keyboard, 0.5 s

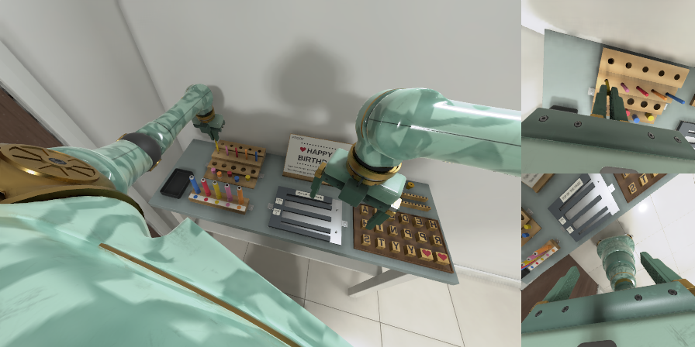R 165 358 195, 0 100 0, 81 0 -59, 110. L -192 557 630, 5 98 18, 97 0 -26, 7. Base. Camera 1489, 0 79 62, 100 0 0

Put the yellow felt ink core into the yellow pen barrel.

L> d12 r59 s90 x1
